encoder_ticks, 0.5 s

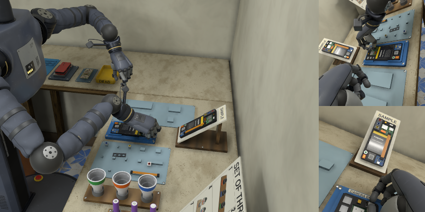R joints 50 26 -71 103 14 -72 85, 571 -12 819, 17 27 -95, 98 -11 15, 0, tips 17 36 106, 19 54 108, 7 45 64, -10 42 57, -22 41 52. L joints 60 72 -65 135 73 -58 15, 404 187 922, 0 0 -100, -67 74 0, 23, tips 16 -20 107, 17 -73 108, 6 -43 74, -10 -40 66, -22 -39 59. Torso joints 650. Base. Camera 714 -1049 1644, -9 83 -55, 99 13 3
2618,2339,1241,3220,2204,1233,3013,0,17,36,106,19,54,108,7,45,64,-10,42,57,-22,41,52,2735,2872,1310,3586,2875,1391,2216,23,16,-20,107,17,-73,108,6,-43,74,-10,-40,66,-22,-39,59,650,0,0,2048

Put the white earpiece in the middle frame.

2651,2290,1209,3194,2195,1123,2967,0,18,39,104,19,51,106,7,45,65,-10,42,58,-21,41,53,2735,2871,1310,3586,2874,1389,2217,23,16,-21,107,17,-73,107,6,-43,74,-10,-40,66,-21,-39,59,650,0,0,2048
